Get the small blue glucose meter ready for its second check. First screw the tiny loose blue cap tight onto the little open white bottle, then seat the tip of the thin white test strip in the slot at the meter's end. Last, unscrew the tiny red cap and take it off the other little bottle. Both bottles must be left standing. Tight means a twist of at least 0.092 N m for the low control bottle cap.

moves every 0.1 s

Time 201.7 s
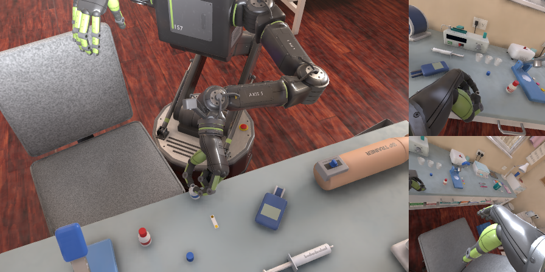C549 R443613425500600501459501409096t515488623i521606624m504606625r487607622l472604602e403599495 L491671355442563449434500575000t517466606i519445608m506456566r490459559l479459553e571654430

L500500501493500510500
L500499501494500507500
L499500501
L499500501499500501500
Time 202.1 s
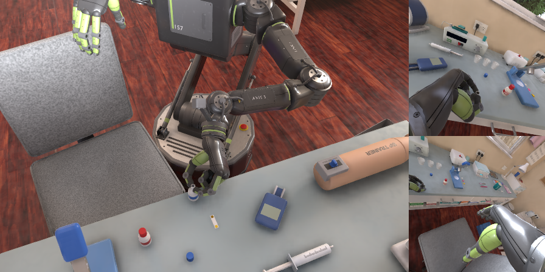C549 R443613425500600501459501409096t515488623i521606624m504606625r487607622l472604602e403599495 L491672355435552444434499575000t517466606i519445608m506456566r490459559l479459553e574657432

L500500501
hold
hold
hold
Lt500499499i500502499
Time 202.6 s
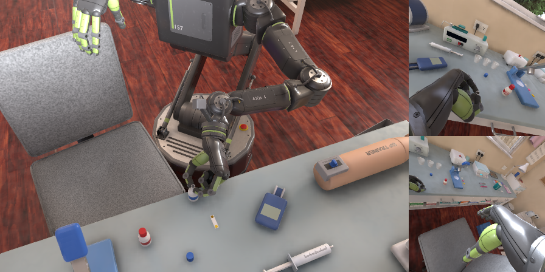C549 R443613425500600501459501409096t515488623i521606624m504606625r487607622l472604602e403599495 L491672355435552444434499575000t517466606i519445608m506456566r490459559l479459553e574657432

Lt499500500i500501500
Lt500502500i500498500
Lt500505501i499496500
Lt500510501i499488499m500500502r500500502l500500502
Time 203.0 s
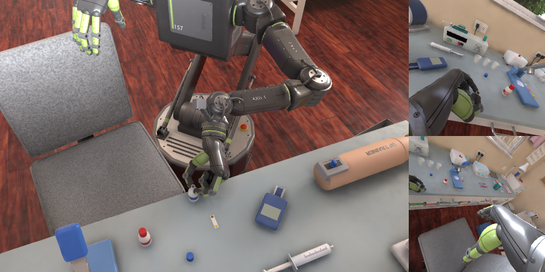C549 R443613425500600501459501409096t515488623i521606624m504606625r487607622l472604602e403599495 L491672355435552444434499575003t517468607i518443608m506456566r490459559l479459553e574657432

Lm500500505l500500503
Lt500503499i499493500m500500506
Lm500500505r500500502
Ll500500502
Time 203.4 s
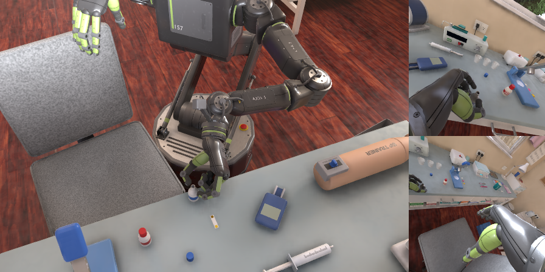C549 R443613425500600501459501409096t515488623i521606624m504606625r487607622l472604602e403599495 L491672355435552444434499575015t517474607i517433608m506456572r490459561l478459556e574657432

Lm500500502r500500502
Lr500500502
Lr500500502l500500501
Lr500500502
L500492502l500501501e500494499
L500481502r500501501e502490499
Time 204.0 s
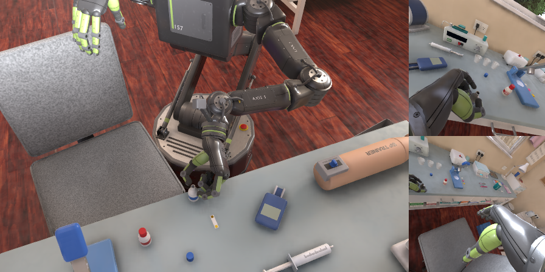C549 R443613425500600501459501409096t515488623i521606624m504606625r487607622l472604602e403599495 L491671355435552444434499575014t517474606i517433608m506456574r490459565l478460558e574656432

L501475495501501498500r500501501e498487497
L502477482503503494500l501501501e491485494
L501486468504505489500e484485492
L500499460505505487500e475489490
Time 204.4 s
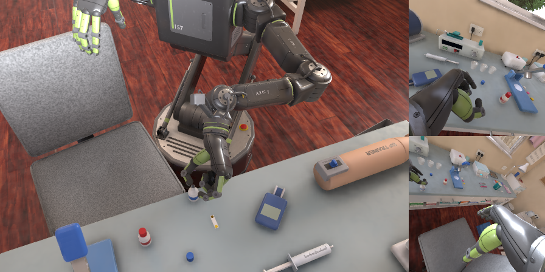C549 R443613425500600501459500409096t515488623i521606624m504606625r487607622l472604602e403599495 L492663349437558448436501577014t517474606i517433608m506456574r490460566l479461559e570650430

L500506456505505486500e468489489
L500509455505506485500
L499510458505506487500
L498514464504505489500
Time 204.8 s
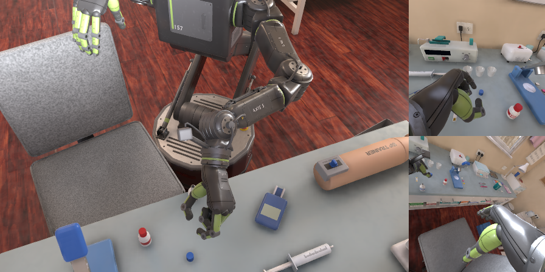C549 R443613425500600501459501409096t515488623i521606624m504606625r487607622l472604602e403599495 L493667330447574459444507583014t517474606i517433608m506456574r490460566l479461560e554646425

L496519473503503491500
L495522485
L494521493
L495518497
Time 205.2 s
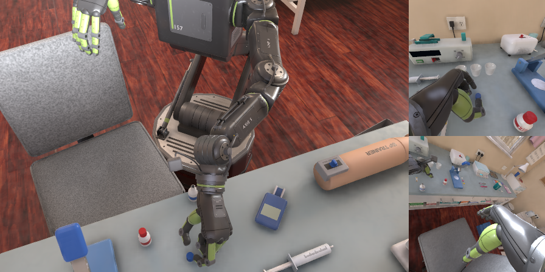C549 R443613425500600501459501409096t515488623i521606624m504606625r487607622l472604602e403599495 L491675320453580464449508585014t517474606i517433608m506456574r490460566l479461560e540647425

L496511499
hold
hold
hold
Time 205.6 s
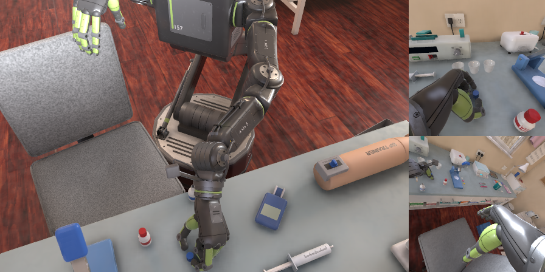C549 R443613425500600501459501409096t515488623i521606624m504606625r487607622l472604602e403599495 L490680319453580463448509585014t517474606i517433608m506456574r490460566l479461560e538648425

L501502500501500499500
L501504499
L500503500501500500500
L500502500
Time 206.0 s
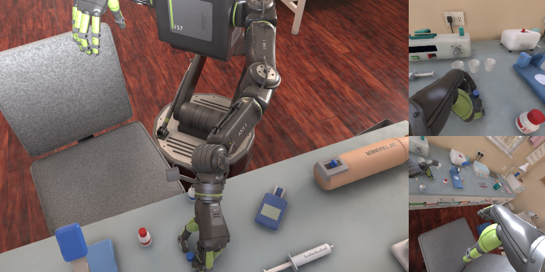C549 R443613425500600501459501409096t515488623i521606624m504606625r487607622l472604602e403599495 L490681318453581465449508585014t517474606i517433608m506456574r490460566l479461560e536648425

hold
L500500501
hold
Lt500495500i501505500
L500500501500500500500
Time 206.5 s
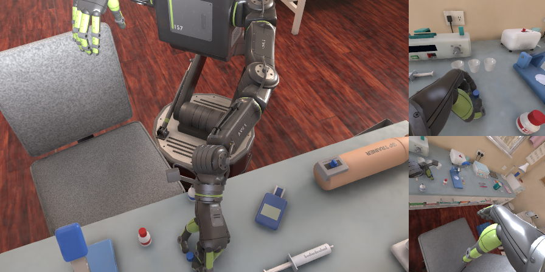C549 R443613425500600501459501409096t515488623i521606624m504606625r487607622l472604602e403599495 L490681318453581465448508585014t518474606i517433608m506456574r490460566l479461560e535648425

Li501505500
Li500505500
Li500505500
Lt499502500i500505500
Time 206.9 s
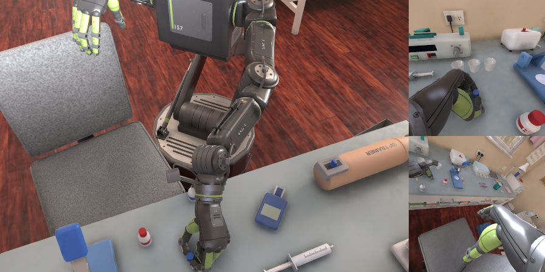C549 R443613425500600501459501409096t515488623i521606624m504606625r487607622l472604602e403599495 L490682318453581465448507585006t518469606i518440608m507456574r490460566l479461560e535648425

Li500501500
Lt500499500i501502499m500500499l500500499
Lt500495499i501503498m500500497r500500497l500500498
Lt500493498i501505497l501500497
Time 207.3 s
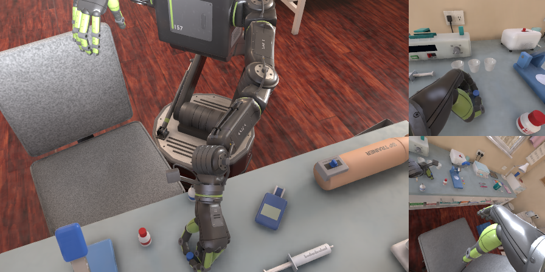C549 R443613425500600501459501409096t515488623i521606624m504606625r487607622l472604602e403599495 L490682318453581465448507585006t518470606i519441608m507456574r490460566l479461559e535648425

Lt500495498m500500497r500500497
L500499502t500496499i500505498m500500497r500500497l501499497
Lm500500497r500500497
Lm500500497r500500497l500500498
